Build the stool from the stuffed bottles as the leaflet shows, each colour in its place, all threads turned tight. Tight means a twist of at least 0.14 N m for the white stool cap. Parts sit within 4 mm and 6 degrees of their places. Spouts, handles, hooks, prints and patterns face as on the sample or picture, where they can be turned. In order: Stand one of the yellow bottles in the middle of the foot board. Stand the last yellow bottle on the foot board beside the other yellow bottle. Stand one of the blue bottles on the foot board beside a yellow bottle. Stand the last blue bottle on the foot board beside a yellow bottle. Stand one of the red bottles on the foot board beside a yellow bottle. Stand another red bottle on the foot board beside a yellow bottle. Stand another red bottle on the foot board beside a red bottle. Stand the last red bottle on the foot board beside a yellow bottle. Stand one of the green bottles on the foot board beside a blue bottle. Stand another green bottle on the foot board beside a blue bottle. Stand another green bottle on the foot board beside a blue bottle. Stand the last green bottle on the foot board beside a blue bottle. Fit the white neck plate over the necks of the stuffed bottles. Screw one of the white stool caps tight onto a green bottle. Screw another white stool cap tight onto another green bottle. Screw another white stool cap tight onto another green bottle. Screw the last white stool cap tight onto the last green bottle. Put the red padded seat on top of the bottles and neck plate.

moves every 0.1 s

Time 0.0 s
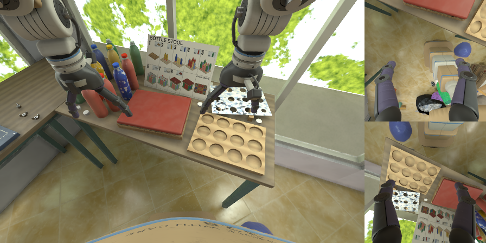C552 R534580322500600500400500499126t500426646i500574647e577494291 L444580319500600500600500501126t500575646i500426647e403496285 E498552

R501499499 L500499499
B502501496
R500499498 B508503487
R500499499 L501499499 B515505475
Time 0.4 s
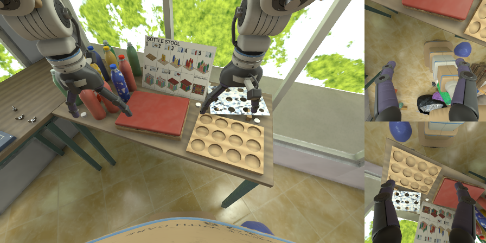C552 R534580322500600500400500499126t500426646i500574647e577494292 L444580320500600500600500501126t500575646i500426647e403496285 E498552

B522507464
B529509453
B533510445
B536511440
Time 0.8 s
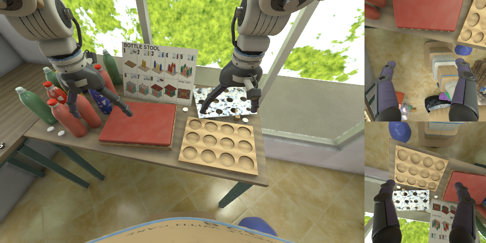C552 R534580322500600500400500499126t500426646i500574647e577494291 L444580320500600500600500501126t500575646i500426647e403496281 E498552

B539512436
B538512436
B537511438
B533510445
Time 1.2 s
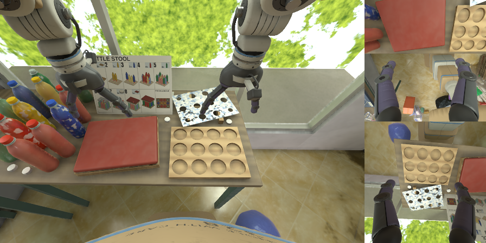C552 R534580322500600500400500499126t500426646i500574647e577494290 L444580319500600500600500501126t500575646i500426647e403496281 E498552

B530509452
B523507462
B516505473
B509503485
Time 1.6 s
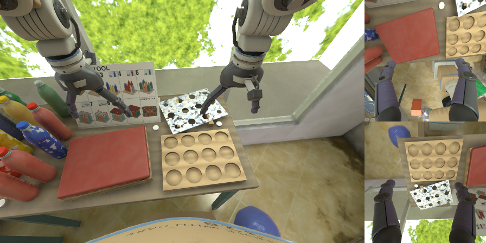C552 R534580321500600500400500499126t500426646i500574647e578493290 L444580319500600500600500501126t500575646i500426647e403496283 E498552

hold
hold
hold
hold
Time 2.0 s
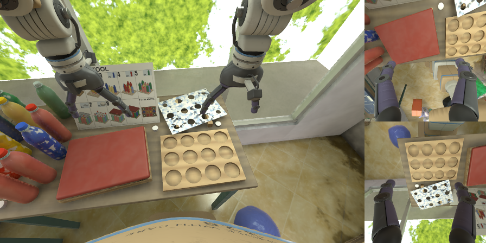C552 R534580322500600500400500499126t500426646i500574647e578494291 L444580319500600500600500501126t500575646i500426647e403496285 E498552

hold
R500501499e500508504 L500501499e500506503
R500508498e503524510 L500507498e498519506
R501516498e505538513 L501516498e497531509
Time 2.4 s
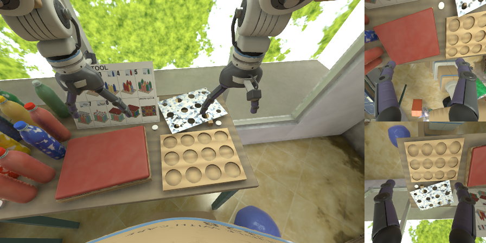C552 R534580322500600500400500499126t500426646i500574647e578496293 L444580319500600500600500501126t500575646i500426647e403497286 E498552

R501522499e503543513 L501522499e497537510
R501524499e501540511 L500523499e498536509
R501521499e500530506 L500521499e500529505
R501515498e498520501 L501515498e502520502
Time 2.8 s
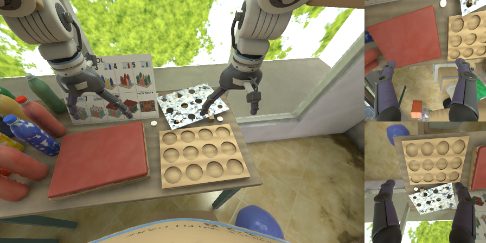C552 R534581321500600500400500499126t500426646i500574647e580503296 L444581319500600500600500501126t500575646i500426647e401502288 E498552

R500508497e498512499 L501508497e502513500
hold
hold
R501499499 L500499499
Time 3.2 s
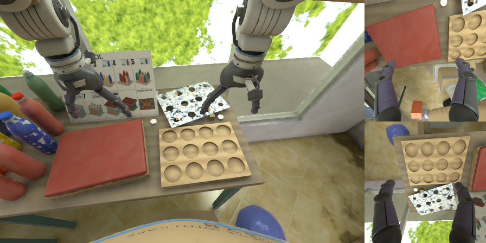C552 R534579321500600500400500499126t500426646i500574647e580503296 L444579319500600500600500501126t500575646i500426647e401503288 E498552

hold
hold
E510501
E529502
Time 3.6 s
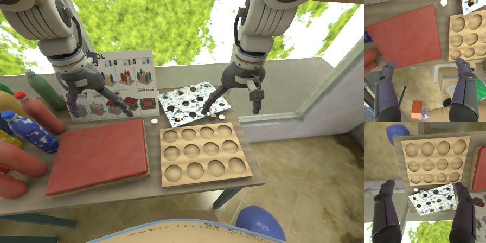C552 R536579320500600500400500501126t500426646i500574647e581503294 L446579320500600500600500499126t500575646i500426647e402503290 E500552

E544504
E541504
hold
hold
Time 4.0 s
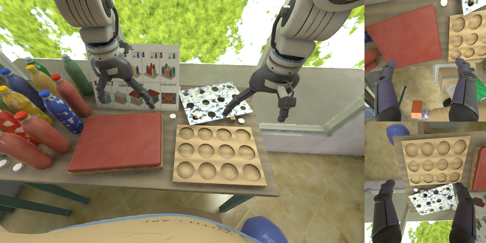C553 R549579314500600500401500516126t500426646i500574647e590502281 L460579327500600500599500484126t500575646i500426647e413502305 E509553

hold
hold
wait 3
R505498497 L495499501501499501500t500488500i500512500
R512496494501502500500e509495494 L488499505503498502500e496495497
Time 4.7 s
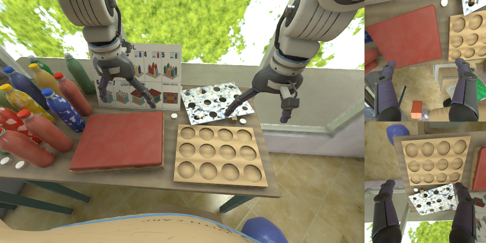C553 R551579313500600500401500517126t500426646i500574647e591502280 L460579328499600500599501484125t500571647i500429647e413502305 E509553

R523493490502504499500e518488486 L478499510505496502500t500489500i500511500e491490492
R532491486502504499500e524483478 L469499514507494503500t500493499i500510499e487488488
R539490484502505499500e527481471 L461499518509493504500t500494500i500511500e486486486
R545489482503506499500e528479465 L456499521510493505500t500495500i500511500e486486484
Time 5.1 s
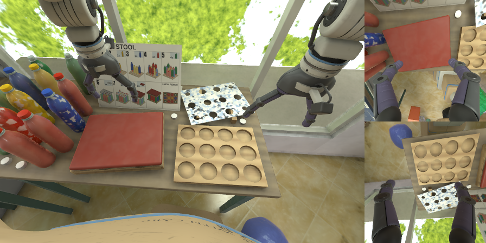C553 R564576308502600503403501524126t500426646i500574647e602496270 L447580335495599510599506492096t500558646i500445647e407497300 E509553

R547488481503506499500e527481462 L455499522511492505500t500494500i500512500e484493488
R545488481503506499500e526490465 L455499522511492505500t500493500i500512500e482502492
R546488482503507499500e527499467 L454499523511492504500t500492500i500512500e480507493
R546488482502507498500 L454500523512493504500t500492500i500512500e480508493
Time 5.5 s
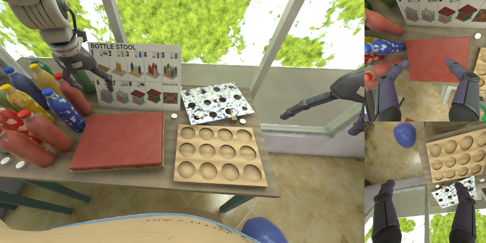C553 R584571301503600508406500533126t500426646i500574647e615491253 L427580346487596524599512505074t500550646i500459647e398497295 E509553

R546488482502506498500e522502468 L455500522512493504500t500492500i500505500e480510494
R545488482503506498500e519501466 L455499522512492504500t500492500i500505500e480514495
R542489483503506498500e516504469 L453500522512492504500t500492500i500504500
R535491485502505499500e513507477 L454500522512493503500t500500499i500502500
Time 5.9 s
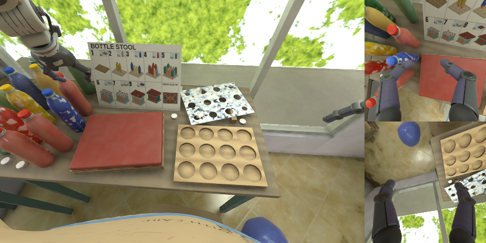C553 R604567293505599512409500541126t500426646i500574647e625493237 L407580357479590538597515519057t500540646i500466647e388502292 E509553

R525493490501504499500 L455499523512493503500t500492499i500514497e481518494
R516495494501503498500 L455499523512493503500t500495500i500502500e480523494
R507496497 L454501523513494502500e479527493
R501498498 L454500522513494502500t500497500i500495501e480529493
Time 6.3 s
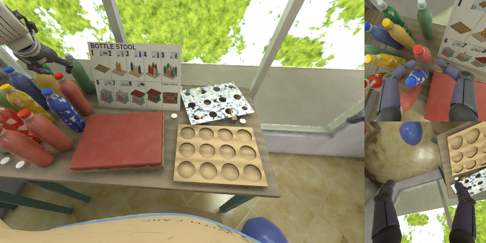C553 R611565290506599514411499545126t500426646i500574647e627495232 L387580369472582551594513531046t500534646i500471646e379511289 E509553

L454500521513494502500t500498500e483527493
L454500522513494502500e486525493
L455499523514494501500e489521494
L455500522514494501500e492516494
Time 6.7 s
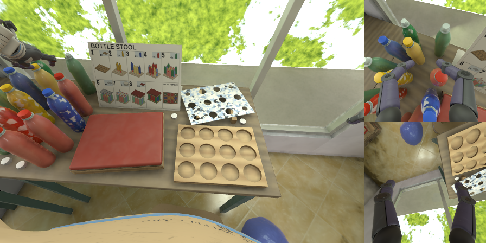C553 R612565290507599514411500545126t500426646i500574647e628495232 L367581380466571562590507542046t500532646i500469647e373522286 E509553

L458499520513495501500e495513498
L464499517511496501500e497513500
L475499512508497501500e500509501
L485498507506499500500
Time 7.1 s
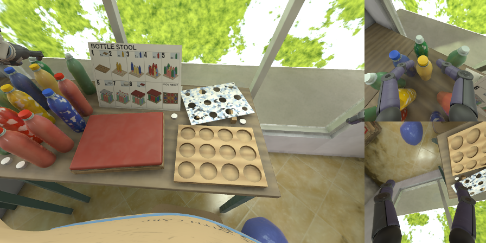C553 R612565290507599513411500545126t500426646i500574647e628495232 L351581388461561569587501549047t500532646i500469647e371526285 E509553

L494497503503500500500
L499498499
hold
R501499499
hold
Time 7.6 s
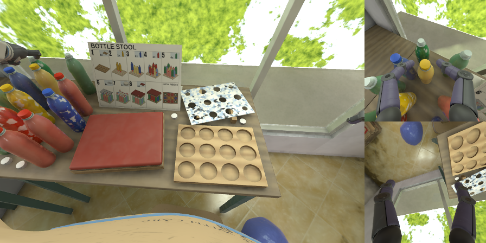C553 R612565290507599513411500545126t500426646i500574647e628495232 L349581389461559570587500549047t500532646i500469647e371527285 E509553

hold
R501499498 L501497499
R502498498 L502496498
hold
hold
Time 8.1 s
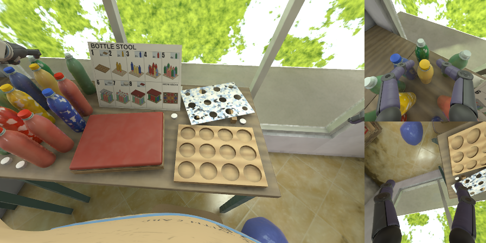C553 R612565290507599513411500545126t500426646i500574647e628495232 L349580389461559571587500549047t500532646i500469647e371527284 E509553

R500499498
hold
L500500499
L499505500
L498511502
L497516504
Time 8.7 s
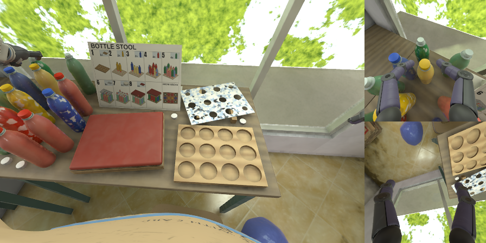C553 R612565290507599513411500545126t500426646i500574647e628495232 L349583389461559570587500549047t500532646i500469647e372528286 E509553

L497517504t500496500i500505500
L498514503
L499509501t500496500i500505500
Lt500496500i500505500
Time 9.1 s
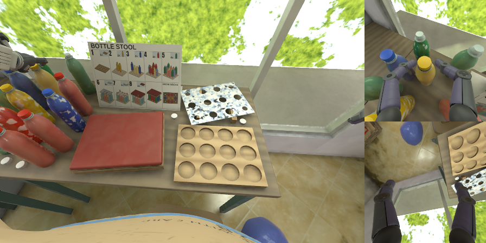C553 R612565290507599513411500545126t500426646i500574647e628495231 L348590391461559570587500549038t500528646i500473647e373530288 E509553

Lt500496500i500505500
Lt500496500i500505500
Lt500496500i500505500
R501499499 Lt500496500i500505500
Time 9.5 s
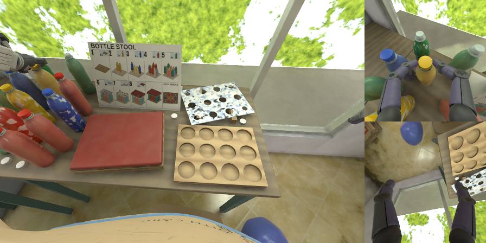C553 R612565290507599513411500545126t500426646i500574647e628495232 L348590391461559571587500549028t500523646i500478647e373531288 E509553

Lt500501500i500501500
Lt500496498i500508497
Lt500490497i500516494
Lt500485495i500521492
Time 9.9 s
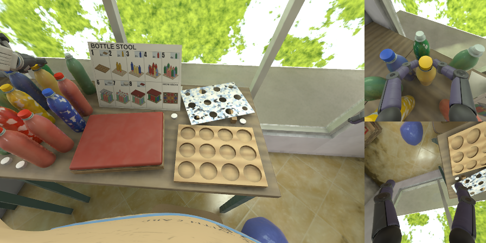C553 R612564290507599513411500545126t500426646i500574647e628495232 L348590391461559570587500549025t500522645i500480646e373531288 E509553

hold
L501497499
L501492499
L501484499
L501475498
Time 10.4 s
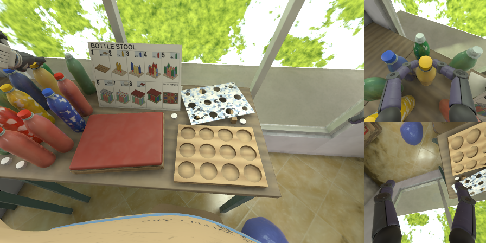C553 R612564290507599513411500545126t500426646i500574647e628495231 L348588391461559571587500549024t500522645i500480646e373529288 E509553

L503465497
L507454496501501501500
L511449495501502501500
L514447494500503500500
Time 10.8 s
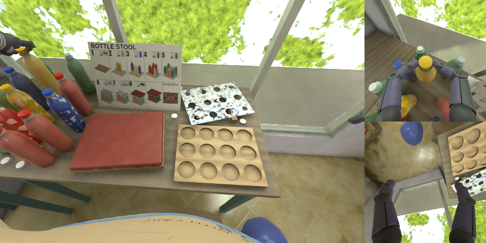C553 R612564290507599513411500545126t500426646i500574647e628495231 L350570390462558572588500547024t500522645i500480646e372524285 E509553

L515445494500504500500
L515446493500504500500
L515447493499503500500e510474501
L515447493499503500500
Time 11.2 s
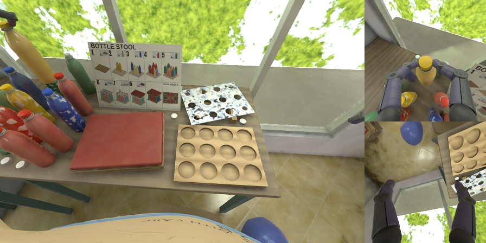C553 R612564290507599513411500545126t500426646i500574647e628495232 L356548388466559574591500542024t500522645i500480646e373515283 E509553

L518449493500504500500
L523458491500504500500
L528466488500505500500
L535475486500509500500
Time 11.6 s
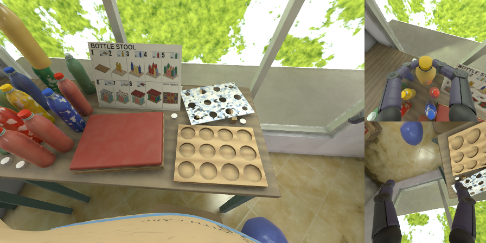C553 R612565290507599513411500545126t500426646i500574647e628495231 L366529384471559576594500535024t500522645i500480646e377506282 E509553

L541484483500512500500
L545492481500513500500
L549497480500514500500
L551500480499514500500
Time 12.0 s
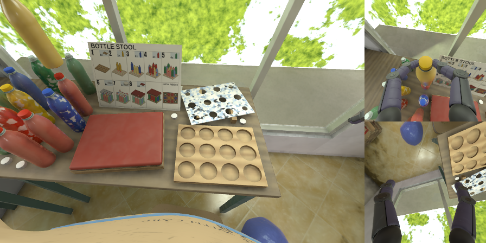C553 R612564290507599513411500545126t500426646i500574647e628495232 L382525378484558580598501520024t500522645i500480646e374506278 E509553

L551500480499514499500e499497496
L550499481500514499500e500496496
L551499480500514499500
L551499480499514499500
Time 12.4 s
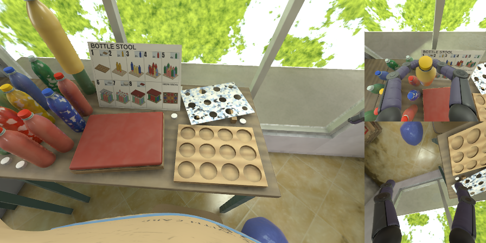C553 R612564290507599513411500545126t500426646i500574647e628495232 L407525368502558581600501497024t500522645i500480646e373505276 E509553

L551499481499514500500
L552499481500514500500
L551499480500514499500
L551499480499514499500e508491504
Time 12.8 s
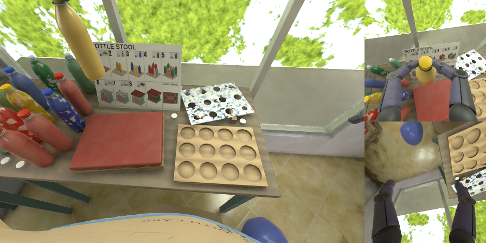C553 R612564290507599513411500545126t500426646i500574647e627495232 L430525360518558579597501477024t500522645i500480646e376502278 E509553

L550499481499514499500e510489505
L551499480500515500500e511490507
L551499480500515500500e513491509
L551499481500514499500e515490510
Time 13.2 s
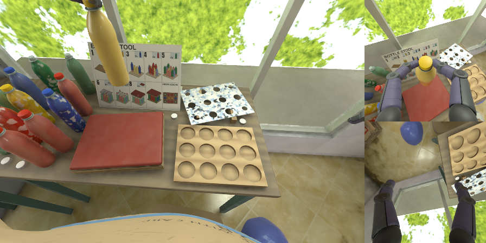C553 R612565290507599513411500545126t500426646i500574647e627495232 L452525352534559574591501458024t500522645i500480646e381497280 E509553

L550499481499514499500
L549499481499514499500
L549498480500514499500
L550499480500514500500
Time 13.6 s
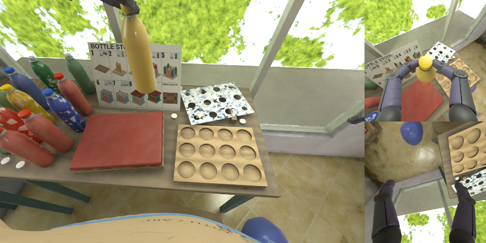C553 R612565290507599513411500545126t500426646i500574647e627495232 L474526343548559565580500440024t500522645i500480646e389493285 E509553

L549501481500514500500e524492512
L546505482500513499500e522495513
L543509483500513499500e522499515
L541516484500512499500
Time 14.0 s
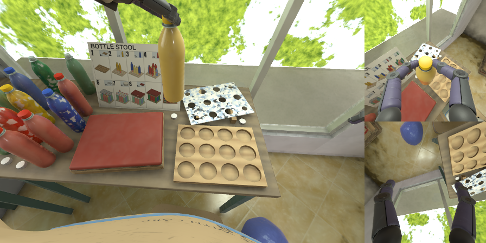C553 R612565290507599513411500545126t500426646i500574647e627495232 L496529335560559554567500425024t500522645i500480646e400490291 E509553

L538524485500510499500
L536529486500510499500
L535533486500510500500
L535535486500510500500
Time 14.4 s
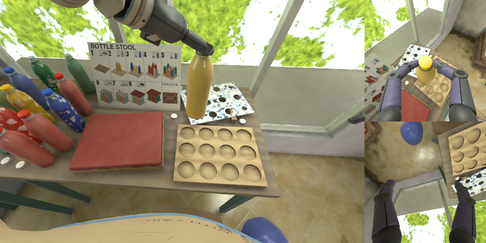C553 R612565290507599513411500545126t500426646i500574647e627495232 L513542329567559544555500416024t500522645i500480646e411494300 E509553

L535535486501510499500
L535536486501510499500e529522520
L535536486500510500500e531522517
L534534487500510500500
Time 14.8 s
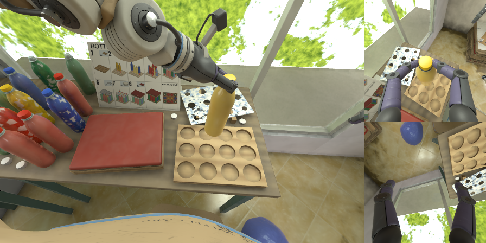C553 R612565290507599513411500545126t500426646i500574647e627495232 L529558322573559533541500409024t500522645i500480646e425502308 E509553

L534535487500510499500
L532534488500509499500
L526533490500508499500
L514531493
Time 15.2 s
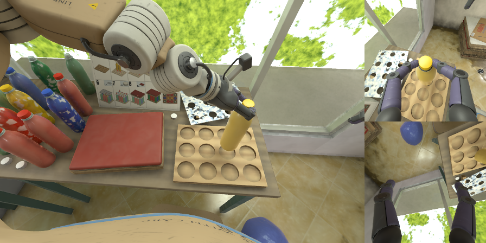C553 R612565290507599513411500545126t500426646i500574647e627495232 L544574317577559523528500404024t500522645i500480646e437515313 E509553

L505527497501502500500
L500518499
L498510499
hold
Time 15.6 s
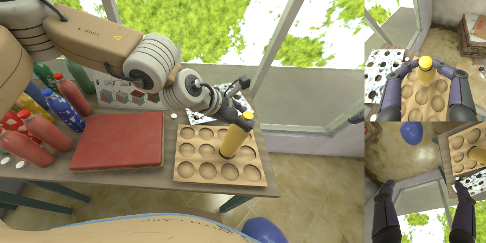C553 R612565290507599513411500545126t500426646i500574647e627495231 L545583316578559522527501404024t500522645i500480646e440522314 E509553

hold
hold
hold
hold
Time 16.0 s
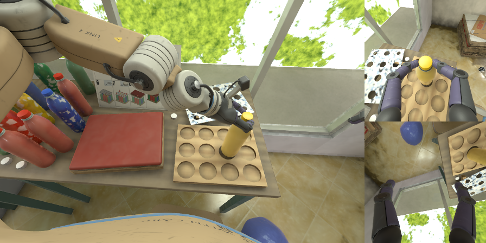C553 R612565290507599513411500545126t500426646i500574647e627495232 L545583316578559522527501404024t500522645i500480646e439522314 E509553

L497498500
hold
hold
L498499498
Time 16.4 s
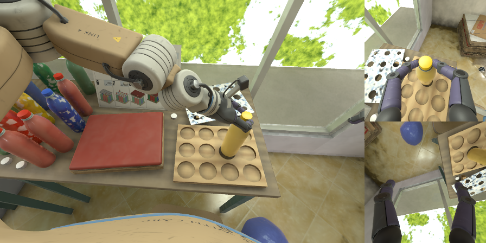C553 R612565290507599513411500545126t500426646i500574647e627495232 L545583316578559522527501404024t500522645i500480646e439522314 E509553

L498500497
L498502497
L498504497
L498505497
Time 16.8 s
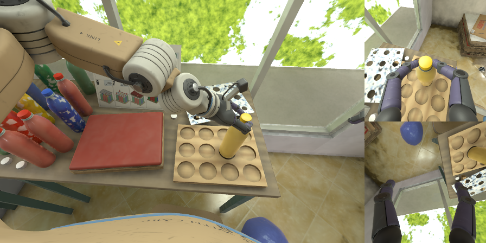C553 R612565290507599513411500545126t500426646i500574647e627495232 L545585316578559522527501404024t500522645i500480646e439524315 E509553

L498505497
L499505498
L499505499
L498504499
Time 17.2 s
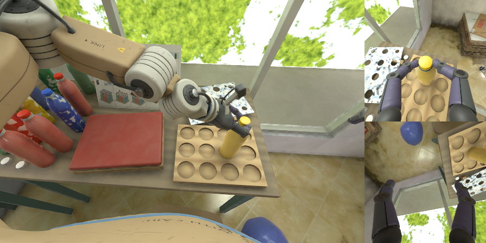C553 R612565290507599513411500545126t500426646i500574647e627495232 L545588315578559522527501404024t500522645i500480646e439526315 E509553

L498502499
hold
hold
L499501499t500493498i500510497
Lt500501500i500501500
